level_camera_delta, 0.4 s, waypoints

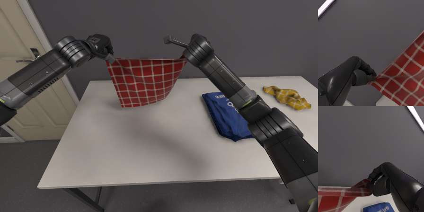R 138 291 623, -3 81 59, 38 -54 75, 0, tips 15 42 122, 21 57 125, 4 56 125, -13 52 121, -28 55 109. L -218 292 607, -2 81 59, -23 57 -79, 0, tips 14 -43 125, 24 -52 126, 4 -51 126, -13 -47 122, -27 -49 109. Base. Head -3 45. Camera 1487, 0 71 71, 100 0 0

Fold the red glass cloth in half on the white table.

R513519544503497498500t501508497i500494498m500497499r500500500l500500500 L509518543503500500500t504478492i496514494m501507496r500500500l500499500
